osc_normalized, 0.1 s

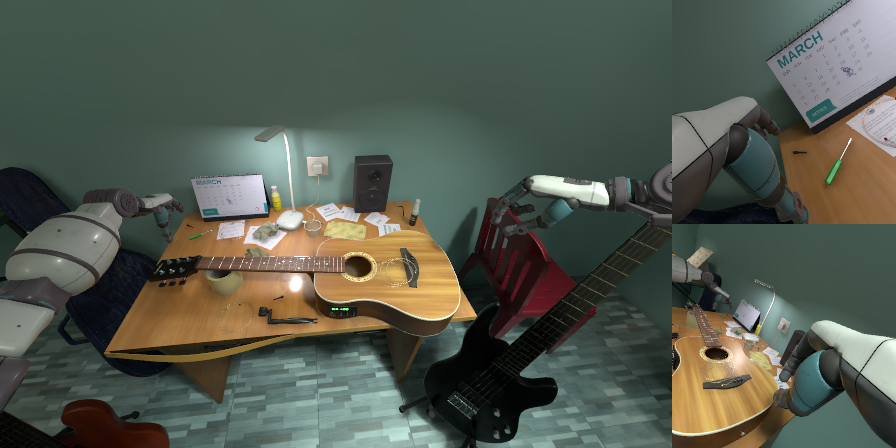R 622 -446 270, 19 38 -91, 76 53 38, 4, tips 21 40 154, 24 76 155, 8 55 93. L 970 510 61, 18 -1 -98, -98 0 -18, 81, tips 21 10 153, 21 -127 153, 8 -54 93. Base. Head -6 40. Camera 225 -8 636, 76 -8 -64, -10 -99 0

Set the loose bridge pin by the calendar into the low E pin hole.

[0.000, 0.000, 0.000, 0.000, 0.000, 0.000, 0.92, 0.000, 0.000, 0.000, 0.000, 0.000, 0.000, 0.000, 0.000, 0.000, 0.009, 0.003, -0.006, 0.001, 0.007, -0.007, -0.10, 0.001, -0.022, 0.001, 0.000, 0.022, 0.000, 0.000, 0.000, 0.000, 0.000, 0.000, 0.000, 0.000, 0.000]
